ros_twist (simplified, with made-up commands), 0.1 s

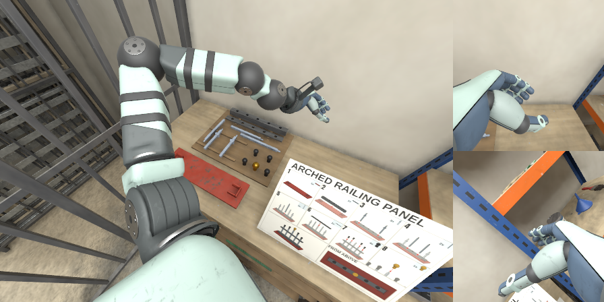R 444 -311 429, 53 85 1, 84 -52 -13, 81, tips 13 -10 103, 18 89 104, 3 90 105, -11 90 102. L 560 214 360, 47 -73 -51, -82 -57 6, 40, tips 12 -13 104, 18 -65 105, 4 -65 105, -10 -67 102. Base. Head 54 52. Camera 97 61 687, 36 50 -78, 81 -59 0

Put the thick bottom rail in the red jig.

right_twist: {linear: {x: 0.000, y: 0.000, z: 0.000}, angular: {x: 0.00, y: 0.00, z: 0.00}}
right_gripper: {position: 0.081}
right_thumb: {thumb_x: 0.000, thumb_y: 0.000, thumb_z: 0.000}
right_index: {index_x: 0.000, index_y: 0.000, index_z: 0.000}
right_middle: {middle_x: 0.000, middle_y: 0.000, middle_z: 0.000}
right_ring: {ring_x: 0.000, ring_y: 0.000, ring_z: 0.000}
left_twist: {linear: {x: 0.046, y: 0.165, z: -0.133}, angular: {x: 0.45, y: 0.04, z: -0.04}}
left_gripper: {position: 0.040}
left_thumb: {thumb_x: 0.000, thumb_y: 0.000, thumb_z: 0.000}
left_index: {index_x: 0.000, index_y: 0.000, index_z: 0.000}
left_middle: {middle_x: 0.000, middle_y: 0.000, middle_z: 0.000}
left_ring: {ring_x: 0.000, ring_y: 0.000, ring_z: 0.000}
cmd_vel: {linear: {x: 0.000, y: 0.000}, angular: {z: 0.00}}
head: {pan: 0.00, tilt: 0.00}
